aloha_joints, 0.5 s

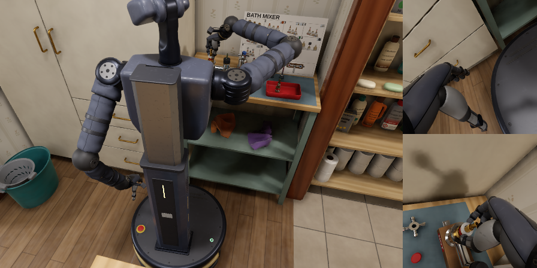R joints 99 41 -94 99 89 -54 22, 571 -78 982, -5 8 -99, 76 65 1, 14, tips 15 26 124, 15 66 126, 7 44 66, -10 41 59, -22 40 54. L joints -46 13 -13 74 52 15 -36, 68 242 409, 0 0 -100, -100 0 0, 96, tips 15 12 123, 21 -106 124, 4 -106 125, -13 -107 122, -28 -104 102. Torso joints 626. Base. Camera -770 -228 1673, 72 10 -68, 16 -99 1
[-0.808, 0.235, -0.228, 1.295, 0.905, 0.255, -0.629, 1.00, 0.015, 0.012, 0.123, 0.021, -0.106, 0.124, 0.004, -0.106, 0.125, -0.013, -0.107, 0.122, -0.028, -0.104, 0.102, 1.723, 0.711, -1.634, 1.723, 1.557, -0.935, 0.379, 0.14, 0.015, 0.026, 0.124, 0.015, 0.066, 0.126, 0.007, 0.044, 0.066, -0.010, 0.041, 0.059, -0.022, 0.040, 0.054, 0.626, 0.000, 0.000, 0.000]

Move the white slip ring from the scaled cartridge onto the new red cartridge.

[-0.807, 0.235, -0.228, 1.295, 0.905, 0.254, -0.629, 1.00, 0.015, 0.012, 0.123, 0.021, -0.106, 0.124, 0.004, -0.106, 0.125, -0.013, -0.107, 0.122, -0.028, -0.104, 0.102, 1.722, 0.712, -1.648, 1.725, 1.552, -0.921, 0.380, 0.00, 0.015, 0.032, 0.123, 0.016, 0.061, 0.125, 0.007, 0.044, 0.066, -0.010, 0.041, 0.060, -0.021, 0.040, 0.054, 0.626, 0.000, 0.000, 0.000]
